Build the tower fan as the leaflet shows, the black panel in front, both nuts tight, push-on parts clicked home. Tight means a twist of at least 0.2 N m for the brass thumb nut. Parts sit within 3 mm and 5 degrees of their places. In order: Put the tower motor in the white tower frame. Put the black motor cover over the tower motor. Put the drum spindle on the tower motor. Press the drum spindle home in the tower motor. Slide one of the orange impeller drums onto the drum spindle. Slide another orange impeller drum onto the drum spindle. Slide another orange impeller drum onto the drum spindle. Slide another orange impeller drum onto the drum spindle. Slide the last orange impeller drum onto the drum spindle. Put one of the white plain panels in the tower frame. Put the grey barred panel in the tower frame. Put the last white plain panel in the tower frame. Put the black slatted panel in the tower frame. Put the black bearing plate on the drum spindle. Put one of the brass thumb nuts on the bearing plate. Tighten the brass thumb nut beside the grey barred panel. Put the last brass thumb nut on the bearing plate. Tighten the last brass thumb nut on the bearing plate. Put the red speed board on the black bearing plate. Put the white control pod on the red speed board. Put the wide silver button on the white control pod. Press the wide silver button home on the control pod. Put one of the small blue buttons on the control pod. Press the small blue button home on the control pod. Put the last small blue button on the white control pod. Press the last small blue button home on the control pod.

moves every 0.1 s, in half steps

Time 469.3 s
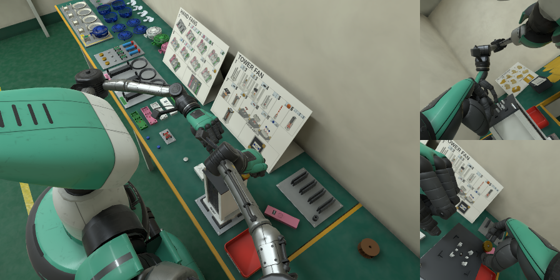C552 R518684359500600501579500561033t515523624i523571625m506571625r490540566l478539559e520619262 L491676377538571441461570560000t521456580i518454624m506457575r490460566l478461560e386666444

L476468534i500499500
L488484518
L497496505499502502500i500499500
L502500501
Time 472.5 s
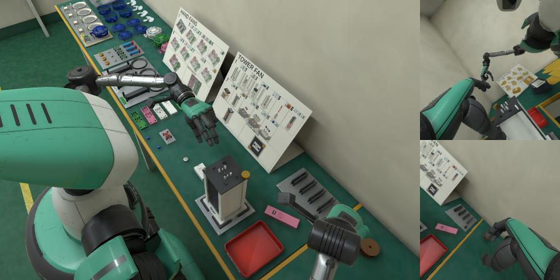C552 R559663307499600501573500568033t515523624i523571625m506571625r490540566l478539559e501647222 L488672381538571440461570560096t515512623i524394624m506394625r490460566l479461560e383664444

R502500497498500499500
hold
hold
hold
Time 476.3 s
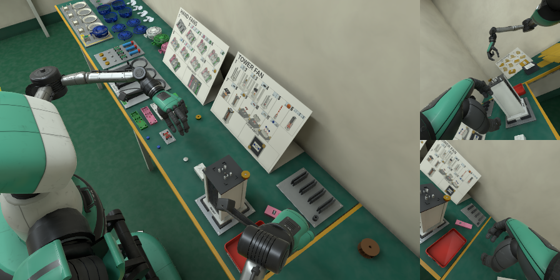C552 R531663304500600500573500568033t515523624i523571625m506571625r490540566l478539559e473647221 L464686406534583457439555557050t515484624i524420625m506418625r490460566l479461560e352662442

L515548588514480519500t500491500i500511500m500512500
L515548588514478519500t500498500i500505500m500505500
L515548588514478519500t500498500i500504500m500505500e512494503
L516548589514478519500m500501500
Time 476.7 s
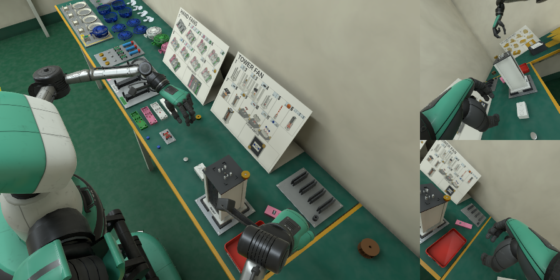C552 R531663304500600500573500568033t515523624i523571625m506571625r490540566l478539559e473647221 L467697426527591470424540551036t515478624i524429625m506427625r490460566l479461560e355662442

L516548589514478519500t500494499i500504499m500503499r500500498l500500498
L516550586514478519500t500499500i500501500m500501500r499500500l500500499
L516548586515478517500i500499500m500501500l500500501
L516548589515478517500r500500501l500500501
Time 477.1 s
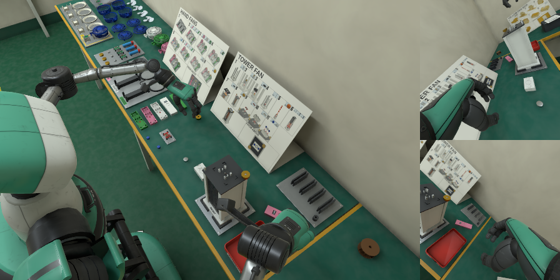C552 R531663305500600500573500568033t515523624i523571625m506571625r490540566l478539559e473647221 L470708446518597483412524541032t515476624i524430625m506429625r490460566l478461560e361663443

L516548589512480518500
L517550587512480518500
L517550587515480517500e553500499
L519550586515480517500
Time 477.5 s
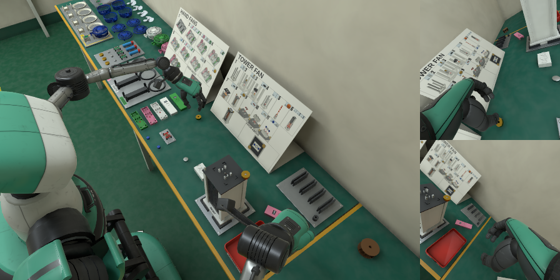C552 R531663305500600500573500568033t515523624i523571625m506571625r490540566l478539559e473647221 L473720466506600494405508529033t515477624i524429625m506429625r490460566l478461560e372664443

L517550580514480516500
L510552554510486511500
L506548528
L502530508504498500500
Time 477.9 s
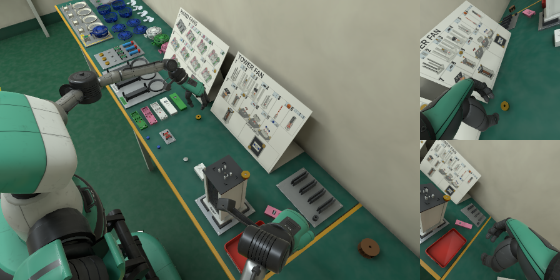C552 R531663305500600500573500568033t515523624i523571625m506571625r490540566l478539559e473647221 L475730476500600499402500521033t515477624i524429625m506429625r490460566l478461560e382667441

L502508501
hold
hold
L500500500
hold
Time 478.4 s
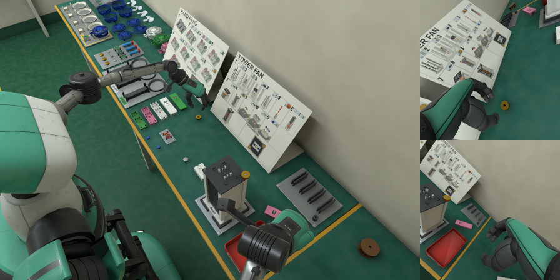C552 R531663304500600500573500568033t515523624i523571625m506571625r490540566l478539559e473647221 L475731476500600500402500521033t515477624i524429625m506429625r490460566l478461560e382667441

hold
hold
L500522486
L498546473
L498552477
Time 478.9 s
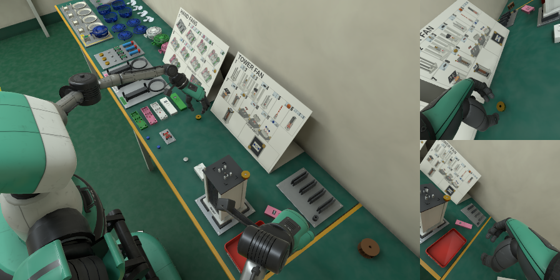C552 R531663304500600500573500568033t515523624i523571625m506571625r490540566l478539559e473647221 L475735473500600500402500521033t515477624i524429625m506429625r490460566l478461560e381669440

L499542490498500499500
L499526497
hold
hold
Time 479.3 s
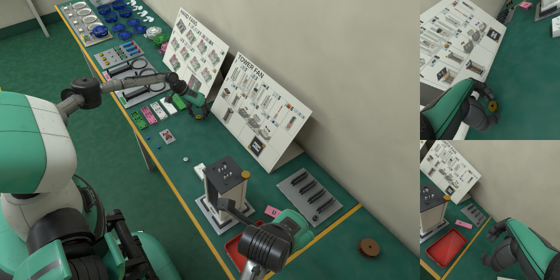C552 R531663304500600500573500568033t515523624i523571625m506571625r490540566l478539559e473647221 L475741472500600500402500521033t515477624i524429625m506429625r490460566l478461560e382672439

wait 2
L500500500
L500504500
L501508498
L501510498501500503500
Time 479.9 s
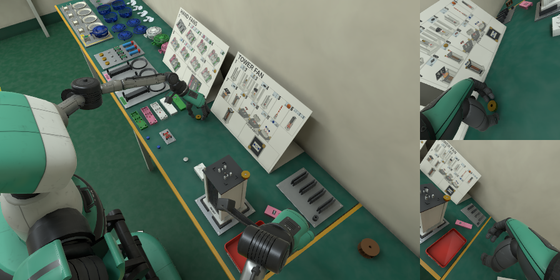C552 R531663304500600500573500568033t515523624i523571625m506571625r490540566l478539559e473647221 L475743472500600500402500521033t515477624i524429625m506429625r490460566l478461560e382672439

L500510500
L500510500
L500500500
L498500499
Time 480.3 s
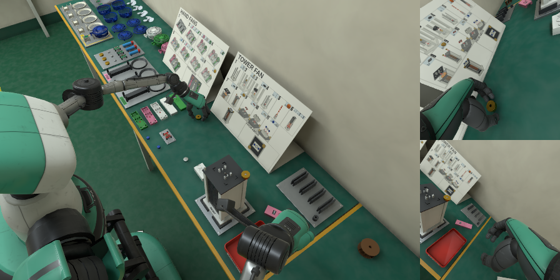C552 R531663304500600500573500568033t515523624i523571625m506571625r490540566l478539559e473647221 L475743471499600500402499521033t515477624i524429625m506429625r490460566l478461560e384673439

hold
hold
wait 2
L499496502499500497500t500499500
L500494504t500495500i500504500m500504500
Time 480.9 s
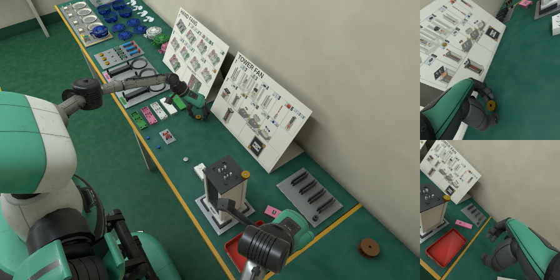C552 R531663304500600500573500568033t515523624i523571625m506571625r490540566l478539559e473647221 L475743472500600500402500521032t515476624i524429625m506429625r490460566l478461560e383673439

hold
Lt500495500i500504500m500504500
Lt500496500i500504500m500504500
Lt500496500i500504500m500504500
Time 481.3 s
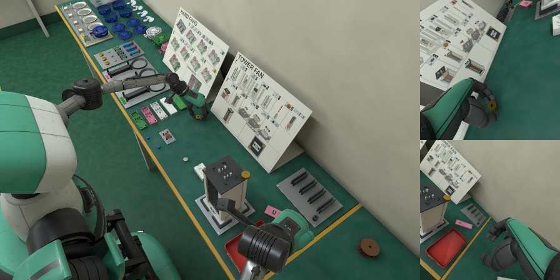C552 R531663304500600500573500568033t515523624i523571625m506571625r490540566l478539559e473647221 L475743472500600500402500521021t515470624i524434625m506435625r490460566l478461560e383673439

Lt500496500i500505500m500504500
Lt500501500i500499500m500504500
Lt500499499i500501499m501500500
Lt500494498i499504499m500501499r500500499l501500499
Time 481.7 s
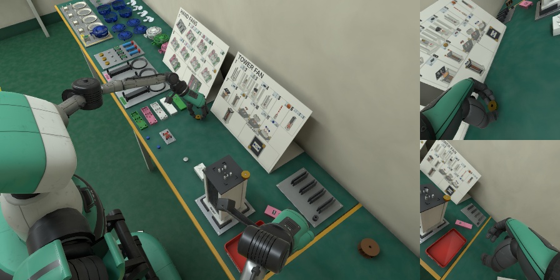C552 R531663304500600500573500568033t515523624i523571625m506571625r490540566l478539559e473647221 L475743472500600500402500521020t515470624i524435625m506436625r490460566l478461560e383673439

Lt501489498i499505499m500502499r500500497l501500497
Lt500492498
Lt501492498m500503499r500500497l501500497
Lt501492498i499505499r500500497
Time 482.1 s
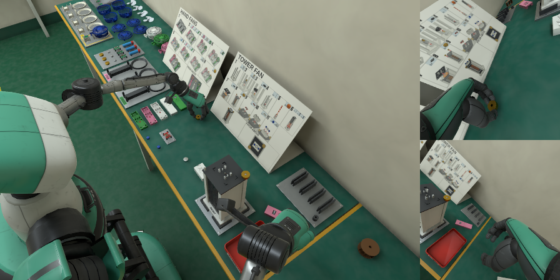C552 R531663304500600500573500568033t515523624i523571625m506571625r490540566l478539559e473647221 L475743472500600500402500521018t515469624i524435625m506436625r490460562l479461556e383673439

Lr500500497l501499498
Lm500504499r500500497l500500498
Lt501491498r500500497l500500498
Ll500500498
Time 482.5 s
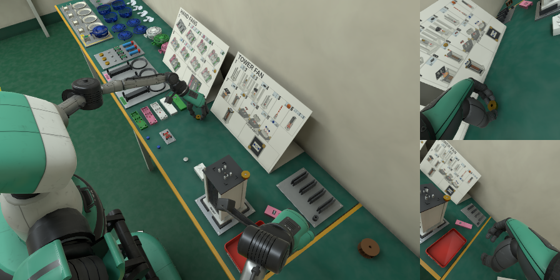C552 R531663304500600500573500568033t515523624i523571625m506571625r490540566l478539559e473647221 L475743472500600500402500521017t515469624i523436626m506437625r490460559l479461553e383673439

Li500506498r500499498l500499498
hold
Lt502491497
Li499505499
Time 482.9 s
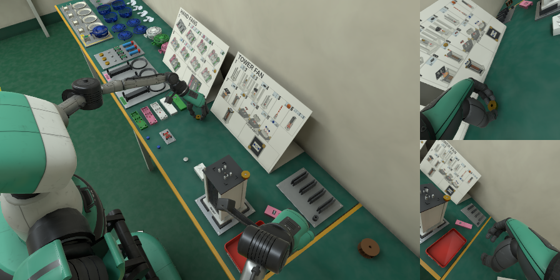C552 R531663305500600500573500568033t515523624i523571625m506571625r490540566l478539559e473647221 L475743472500600500402500521017t515469624i524436625m506437625r490459557l479460552e383673439

hold
hold
Lt501491498
hold
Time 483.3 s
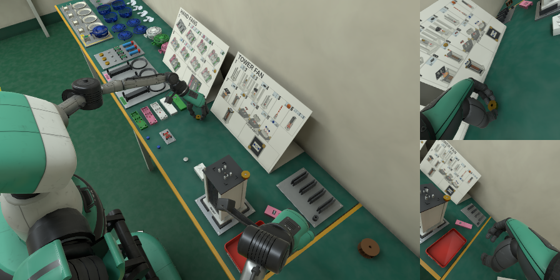C552 R531663304500600500573500568033t515523624i523571625m506571625r490540566l478539559e473647221 L475743472500600500402500521017t516469624i524436626m506437625r490459557l479460552e383673439

hold
hold
hold
Rt504502501i501504501m500500501
Rt527514498i502521501m501511503r500499507l500500501
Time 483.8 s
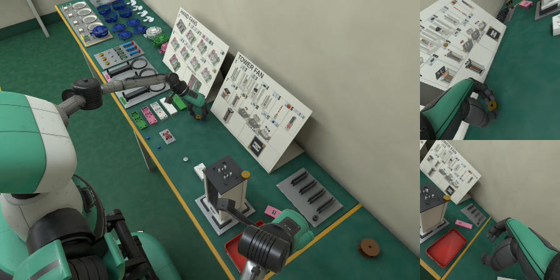C552 R531663304500600500573500568033t519524624i524574626m506571626r490540566l478539559e473647221 L475743472500600500402500521017t516469624i524436626m506437625r490459557l479460552e383673439

Rt547534486i503544492m500542502r498507532l500499513
Rt545552469i502561475m499563490r494547553l493521540
Rt520559458i501544477m498560478r489591532l483565536
Rt493548463i500520486m498534481r491591497l479577512
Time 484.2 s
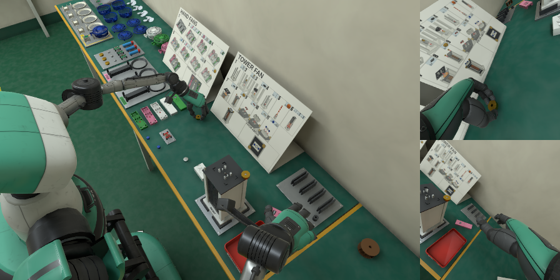C552 R531663305500600500573500568039t571585588i527636604m505641613r481609620l466582605e473647221 L475743472500600500402500521017t516469624i524436626m506437625r490459557l479460552e383673439

Rt486527480i500508492m499513490r500555477l488557486
Rt493508494i499501499m500502499l497521486
Rt498493506i493480516m499477513r503496503
Rt493478512i490445528m499430514r503455520l502484510
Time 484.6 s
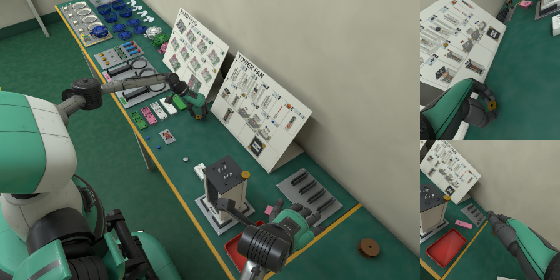C552 R531663305500600500573500568017t558597580i522627613m504631619r482636605l459618589e473647221 L475743472500600500402500521017t516469624i524436626m506437625r490459557l479460552e383673439

Rt482465511i493421520m501405479r506412502l511442511
Rt471457500i498433506m503429453r507414463l517424481
Rt473465496m502471457r505451447l513445459
Rt482478496l509481464
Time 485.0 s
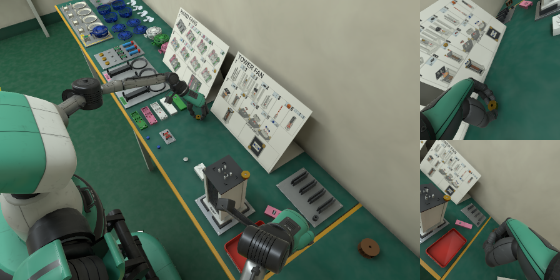C552 R531663304500600500573500568000t527550585i517551625m506544578r490541572l476539568e473647221 L475743472500600500402500521017t516469624i524436626m506437625r490459557l479460552e383673439

Rt491491496i500496499m500499494
Rt497498498l501500495
R501500513504494500500t498498497 L500488500
R505500532513482499500t499499499 L500470500
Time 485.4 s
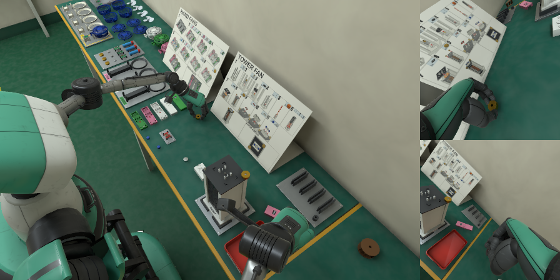C552 R531663307500600502571499571000t521544581i517549625m506543575r490540566l478539559e473647221 L475741472500600500402500521017t516469624i524436626m506437625r490459557l479460552e383672439

R507502548517474496500t499499499 L500450500
R509502553518470498500 L499432497
R509502553521470497500 L501422484500496500500
R508504550521470497500 L504422460500488500500
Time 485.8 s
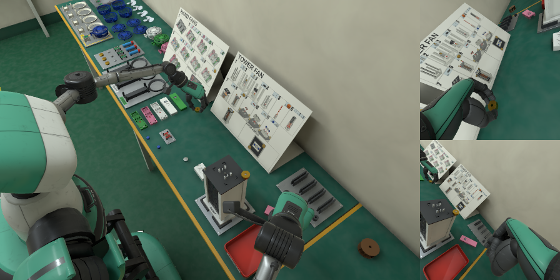C552 R533664319500599516553487583000t521544581i517548625m506543575r490540566l478539559e476645223 L475727470500600500402500519017t516469624i524436626m506437625r490459557l479460552e378667442

R505504548521470497500 L506428435500478500500
R503504547521470497500 L506438416500472500500e459462512
R501508546521470497500 L507444407500470500500
R497510546520470499500 L510446404499470502500
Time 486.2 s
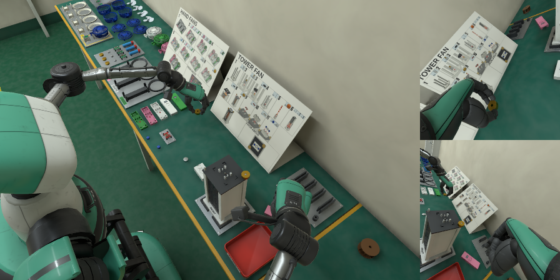C552 R533666329496595529533473591000t521544581i517548625m506543575r490540566l478539559e479643227 L477714452500600501400500498017t516469624i524436626m506437625r490459557l479460552e370660444

R493510543520472499500 L510446404497468501500
R491512540521472497500 L510448404498466499500
R485514538521470497500 L508448403498466499500
R482516536519470496500 L508446403499468502500
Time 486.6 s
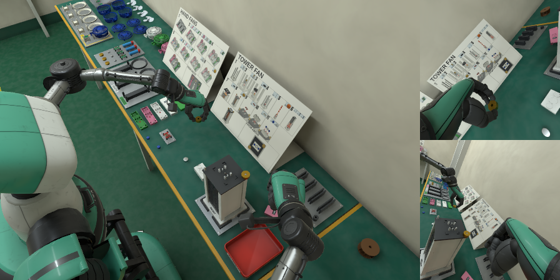C552 R530668339490590541512460591000t521544581i517548625m506543575r490540566l478539559e483643231 L478702431501600501403501474017t516468624i524436626m506437625r490459557l479460552e371657444

R480518535518472497500e518500521 L510446404499468502500
R478520531520472499500 L511446402497468501500
R474520529520470499500 L511446402497468501500
R468524527520470499500 L508448403499466502500e584474480
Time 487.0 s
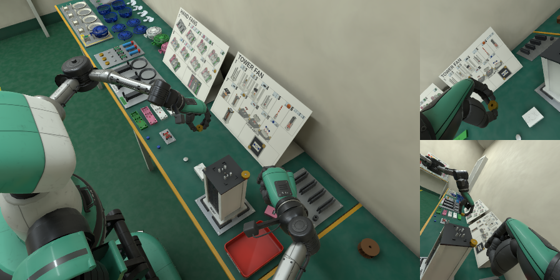C552 R525672346481584551492447585000t521544581i517548625m506543575r490540566l478539559e487644236 L481691410500600500412500452017t516468624i524436626m506437625r490459557l479460552e383653443

R465524525521470497500e518528521 L508448403500466500500e588468474
R463526524519470496500e518542524 L508448403499468502500
R462528523518470497500e515552524 L509446401499468502500
R459526523520470499500e514554526 L509446401501468503500e596452440
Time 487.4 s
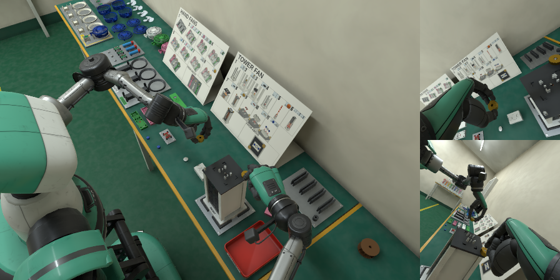C552 R516678351470577557473436572000t521544581i517548625m506543575r490540566l478539559e490652241 L483679390501600500427501432017t516468624i524436626m506437625r490459557l479460552e403647435

R459526519520472499500e510550525 L509446401499470502500e584426433
R462526518517474499500e508544524 L508448403499470502500e567406422
R472516513513482499500e506530520 L508458410500470500500e556406417
R487508506 L505482422500470500500e543430423
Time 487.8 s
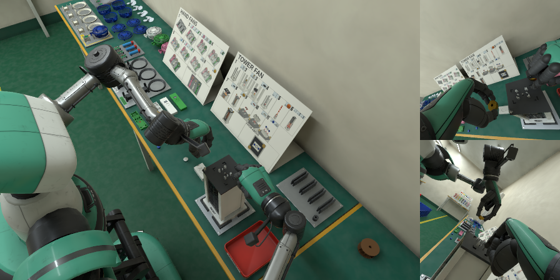C552 R509682355462570560462429559000t521544581i517548625m506543575r490540566l478539559e492661246 L485670370500600500444501417017t516468624i524436626m506437625r490459557l479460552e419629419

L503510447499474502500e527450439
L502538478499484502500e511468464
R499498502 L502538497500492500500e501478484
L499522502e499490494
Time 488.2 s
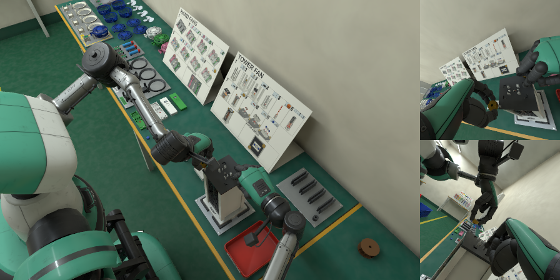C552 R509682355462570560462429559000t521544581i517548625m506543575r490540566l478539559e492661246 L485676365500600501454500411017t516468624i524436626m506437625r490459557l479460552e422621410

hold
hold
hold
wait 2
R498504499
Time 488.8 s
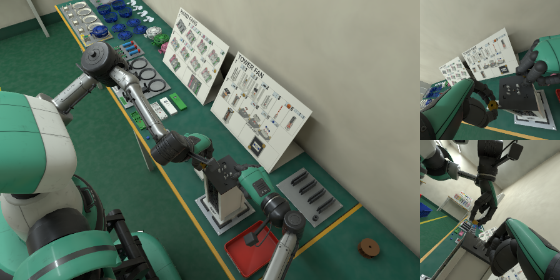C552 R509682355462571560462429559000t521544581i517548625m506543575r490540566l478539559e492661246 L485677365500600500454500411017t516468624i524436626m506437625r490459557l479460552e422620410

R497510498500498500500
R497514498
R498514499
R500512500
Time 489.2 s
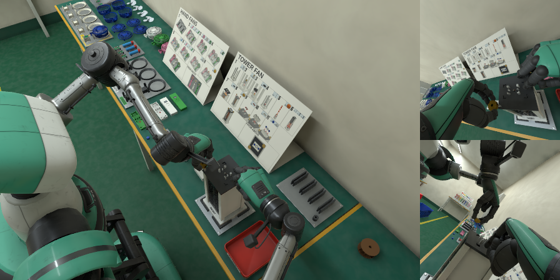C552 R508685354461570559461429559000t521544581i517548625m506543575r490540566l478539559e492662246 L485677365500600500454500411017t516468624i524436626m506437625r490459557l479460552e422620410

R500510500
R500510500
R500510500
R500512500i500499500
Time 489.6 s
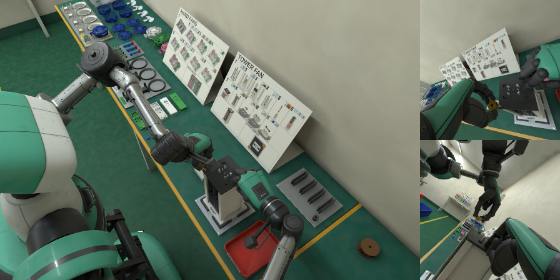C552 R508687354461570559461429559000t521544581i517549625m506543575r490540566l478539559e492663246 L485677365500600500454500411017t516468624i524436626m506437625r490459557l479460552e422620410

R500512500
R499510502
R498510503
hold
Ri501496499
Ri501495499
Ri501495498
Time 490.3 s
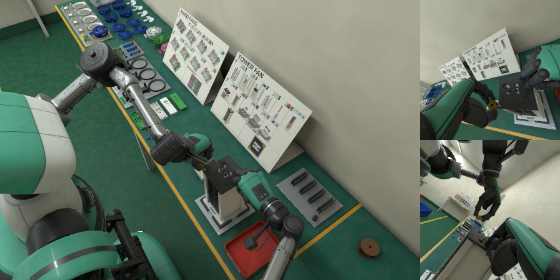C552 R509687354461570560461429558000t521544581i517551626m506543575r490540566l478539559e492663246 L485677365500600500454500411017t516468624i524436626m506437625r490459557l479460552e422620410

Ri501494498
Ri500496499 L504504505
R499512502 L509514508
R499512502i501494498 L509518508
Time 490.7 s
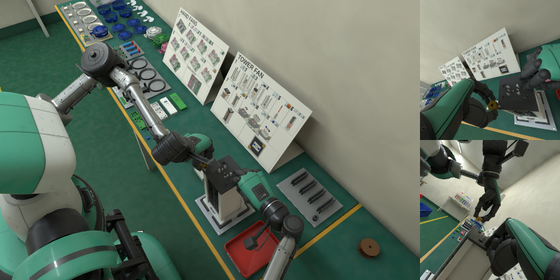C552 R509687354461570560461429558000t521544581i517551626m506543575r490540566l478539559e492663246 L486678366499600500454500411017t516468624i524436626m506437625r490459557l479460552e422621410

Ri501491497 L506510506
hold
Ri502491497
Ri502491497
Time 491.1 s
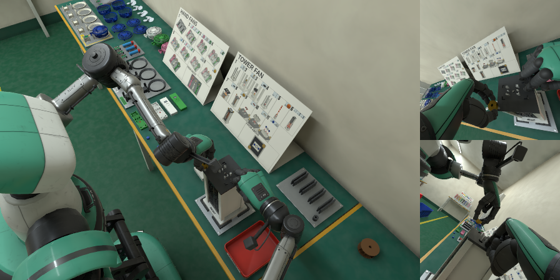C552 R509687354461570560461429558000t521544581i518550625m506543575r490540566l478539559e492663246 L486679366500600500454500411017t516468624i524436626m506437625r490459557l479460552e423622410

R499512502i502491497
Ri501490496
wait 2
L503500499
R500512500i502490496 L504504498
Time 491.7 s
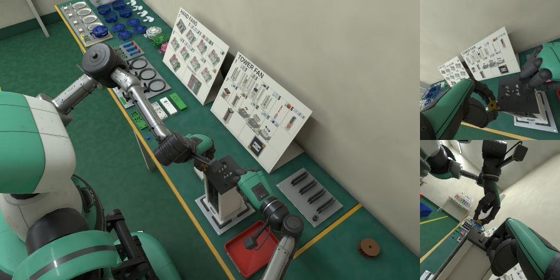C552 R508687354461570560461429558000t521544581i517549625m506543575r490540566l478539559e492663246 L486679366500600500454500411017t516468624i524436626m506437625r490459557l479460552e423622410

Ri502489496 L504506498
L501506498
L500506500
L502506501
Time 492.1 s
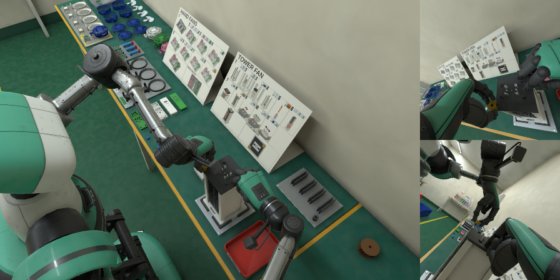C552 R508687354461570560461429558000t521544581i517548625m506543575r490540566l478539559e492663246 L486681366500600500454500411017t516468624i524436626m506437625r490459557l479460552e423622410

R500512500 L502506501
Ri502489496 L503506499
L503508499
L501510498
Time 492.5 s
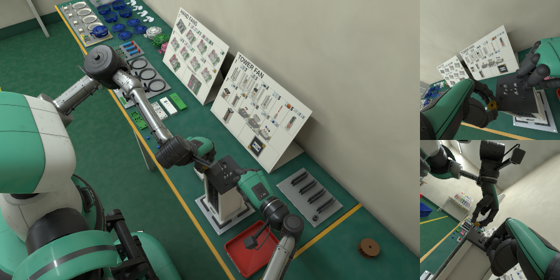C552 R508687355461570560461429558000t521544581i518548625m506543575r490540566l478539559e492663246 L486682366499600500454500411017t516468624i524436626m506437625r490459557l479460552e423623410

R498512499 L501510498
L503510499
L503508499
L503508499
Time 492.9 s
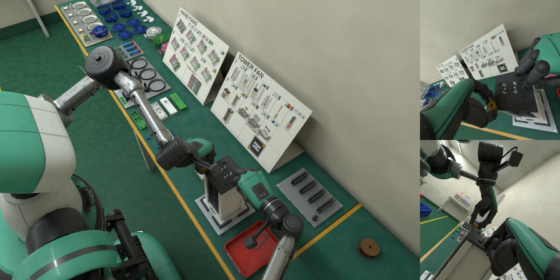C552 R508687355461570560461429558000t521544581i518548625m506543575r490540566l478539559e492663246 L486684366500600501454500411017t515468624i524436626m506437625r490459557l479460552e424624410

R498512499497500501500 L503508499
L503500499
Lm500503499
L503500499t502491498
Ri500490496
hold
R501512498
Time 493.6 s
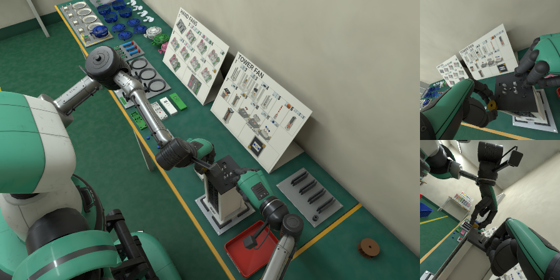C552 R508687355461570560462429559000t521544581i517547624m506543575r490540566l478539559e492663246 L486684366500600500454500411017t515468624i524436626m506437625r490459557l479460552e424624410

Lt500498500i499502500m500501500r500501509l500501508
L503500499498504499500t501493498i499504499m500503499r500500507l500501507
L501498498498512499500t501487496i499507498m500506498r499499502l500500502
L500498500500528500500r500500497
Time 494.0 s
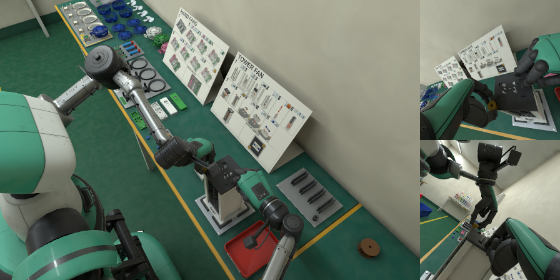C552 R508687355461570560462429559000t521544581i517547624m506543575r490540566l478539559e492663246 L486684366500600500451500413017t515468624i524436626m506437625r490459564l479461558e423624411

L500498500500544500500t501487496i499508498r500500497l501499497
L502498501500562500500t501486496r500500497l501499498
L502496504500580500500m500507497l501499498e450504556
Ri501491496 L504496505500588500500r500499497l500500498
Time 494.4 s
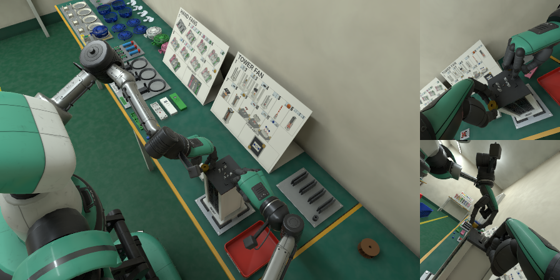C552 R508687354461570560462429559000t521544581i517547624m506543575r490540566l478539559e492663246 L486683366499600500418499443016t515468624i524436626m506437625r490459560l479460554e415625420

L506496506500588500500t501485495l500500498
Ri501492497 L508496505500588500500
L511494505500588500500m500505498r499499498l500499498e456528543
L511496505498588499500
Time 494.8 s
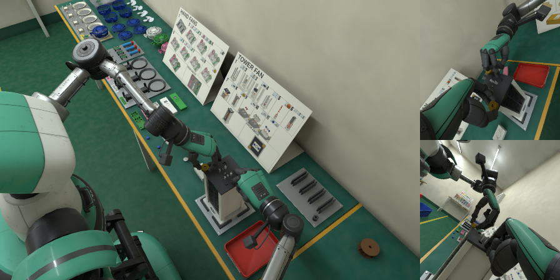C552 R508687355461570560462429559000t521544581i517547624m506543575r490540566l478539559e492663246 L487683366499600501400499506016t516469625i524437626m506439625r490458557l479459552e405631431

L509496504498588499500
L508498503498590499500
L506498502498586499500
Ri501493497 L504500500498574499500t497484495m500503499r500499499
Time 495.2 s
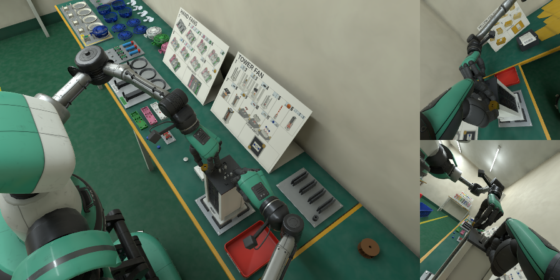C552 R508687355461570560462429559000t521544581i517547624m506543575r490540566l478539559e492663246 L487683366500600501425499566016t518469625i524437626m507439625r490458556l478459551e404640434

L503502502499558502500
Ri500494497 L503502502499532502500e514514493
Ri501492497 L503500502499512502500
hold
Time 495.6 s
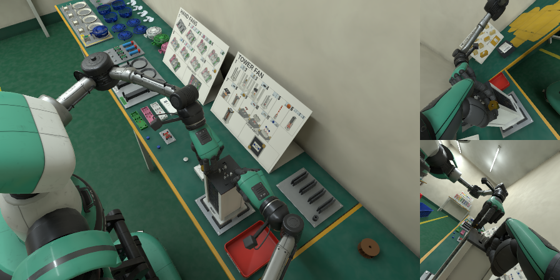C552 R508687355461570560462429559000t521544581i517547624m506543575r490540566l478539559e492663246 L487683367500600500446500584016t517468624i525436626m507438625r490457556l478459551e406644433

Ri501493497
Ri500494497 L504500500
Ri500495497 L504500500499504502500
L503500499499512502500
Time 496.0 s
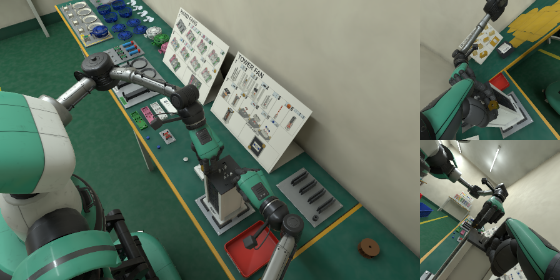C552 R508687355461570560462429559000t521544581i517547624m506543575r490540566l478539559e492663246 L487683366500600500447500585016t516468624i525436626m507438625r490457556l478459551e407644433

L504500498501526503500
L504500498501542503500
Ri500496498 L505500496501560503500e537512472
Ri500497498 L503498495501572503500
